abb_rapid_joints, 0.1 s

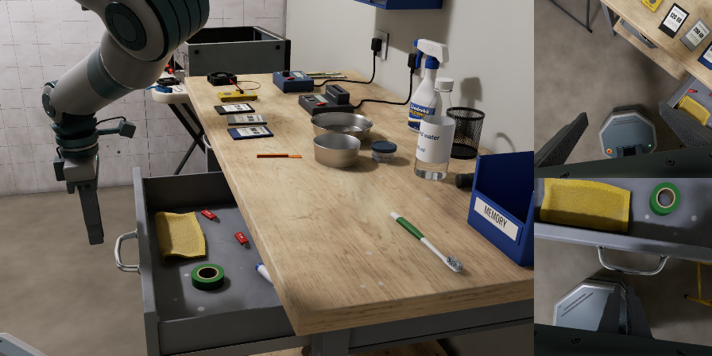R joints 11 69 -79 130 21 -65 121, 211 -366 90, 4 -4 -100, -71 -70 0, 10. L joints 91 10 -93 88 -89 87 -102, 603 -39 432, 0 0 -100, 0 -100 0, 128. Torso joints 834. Camera -381 -1073 603, 79 46 -41, 51 -86 2
T_ROB_R: MoveAbsJ [11.2,69.5,-79.3,129.7,20.8,-65.0,121.4], vmax, fine, tool0;
T_ROB_R: g_MoveTo 9.6;
T_ROB_L: MoveAbsJ [91.1,10.3,-93.1,88.3,-88.9,87.2,-102.1], vmax, fine, tool0;
T_ROB_L: g_MoveTo 128.0;
Set_torso [833.7];

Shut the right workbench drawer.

T_ROB_R: MoveAbsJ [8.8,66.5,-79.3,122.4,15.6,-61.8,122.1], vmax, fine, tool0;
T_ROB_R: g_MoveTo 9.8;
